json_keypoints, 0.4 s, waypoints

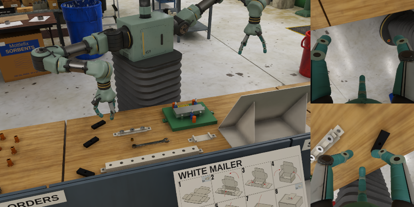R 267 -386 68, -1 1 -100, -100 -5 1, 48, tips 0 -32 147, 28 16 146, -27 16 147. L 375 476 235, 0 0 -100, 0 -100 0, 142, tips 0 82 147, 71 -41 147, -71 -41 147. Base. Camera 1321 -791 788, -72 46 -52, 56 83 -3
{"right": {"points": [268.4, -386.4, 187.5, 301.3, -384.1, 67.3, 233.4, -387.3, 67.8], "thumb": [0.0, -32.1, 146.9], "index": [28.0, 15.8, 146.4], "middle": [-27.4, 15.8, 146.7]}, "left": {"points": [375.1, 475.7, 354.9, 375.1, 394.5, 235.0, 375.0, 556.6, 234.8], "thumb": [0.0, 82.0, 146.6], "index": [71.1, -41.0, 146.5], "middle": [-71.1, -41.0, 146.5]}, "base": [0.0, 0.0, 0.000]}

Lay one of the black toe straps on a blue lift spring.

{"right": {"points": [235.1, -436.8, 175.6, 267.7, -431.3, 55.3, 200.8, -443.1, 55.8], "thumb": [0.0, -31.5, 146.8], "index": [28.7, 16.3, 147.2], "middle": [-27.5, 15.9, 146.6]}, "left": {"points": [375.2, 476.0, 354.7, 375.2, 394.9, 234.7, 375.1, 557.0, 234.6]}, "base": [0.0, -0.1, 0.000]}
